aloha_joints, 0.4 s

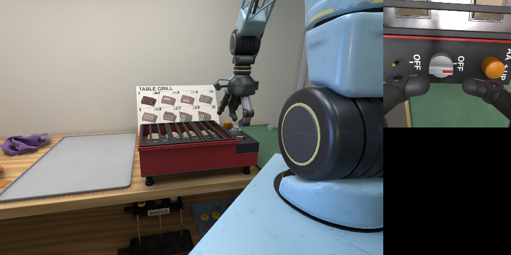R joints 48 8 1 132 0 39 -6, 367 -331 165, 2 -2 -100, 76 -65 3, 40, tips 0 -34 157, 30 122 160, 0 29 160, -30 124 158. Torso joints 456. Base. Camera 66 360 372, 57 -76 -30, -80 -60 0
[0.840, 0.137, 0.019, 2.299, -0.005, 0.673, -0.104, 0.26, 0.000, -0.034, 0.157, 0.030, 0.122, 0.160, 0.000, 0.029, 0.160, -0.030, 0.124, 0.158, 0.456, 0.000, 0.000, 0.000]

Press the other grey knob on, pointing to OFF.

[1.026, 0.262, 0.093, 2.139, -0.020, 0.714, -0.579, 0.18, 0.000, -0.027, 0.157, 0.030, 0.124, 0.157, 0.000, 0.023, 0.160, -0.030, 0.124, 0.158, 0.456, 0.000, 0.000, 0.000]
